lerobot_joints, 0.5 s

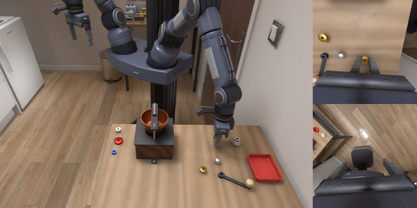R joints -4 17 33 106 -26 74 47, 367 -86 1129, 0 0 -100, 0 -100 0, 110. L joints 42 39 -25 89 8 37 54, 298 598 859, -1 0 -100, -87 -49 1, 24. Torso joints 584. Base. Camera 924 778 1500, -63 -49 -61, -61 79 0
{"right_j1.pos": -3.6, "right_j2.pos": 17.2, "right_j3.pos": 32.5, "right_j4.pos": 106.0, "right_j5.pos": -26.4, "right_j6.pos": 73.5, "right_j7.pos": 46.7, "right_grip.pos": 100, "left_j1.pos": 42.0, "left_j2.pos": 39.2, "left_j3.pos": -24.8, "left_j4.pos": 89.0, "left_j5.pos": 8.4, "left_j6.pos": 37.3, "left_j7.pos": 54.1, "left_grip.pos": 22, "t1.pos": 583.7, "forward.pos": 0.0, "left.pos": 0.0, "turn_left.pos": 0.0}

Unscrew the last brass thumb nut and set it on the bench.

{"right_j1.pos": -3.6, "right_j2.pos": 17.3, "right_j3.pos": 32.5, "right_j4.pos": 106.0, "right_j5.pos": -26.4, "right_j6.pos": 73.6, "right_j7.pos": 46.7, "right_grip.pos": 100, "left_j1.pos": 44.4, "left_j2.pos": 42.1, "left_j3.pos": -22.8, "left_j4.pos": 88.2, "left_j5.pos": 9.0, "left_j6.pos": 34.6, "left_j7.pos": 50.6, "left_grip.pos": 33, "t1.pos": 583.7, "forward.pos": 0.0, "left.pos": 0.0, "turn_left.pos": 0.0}
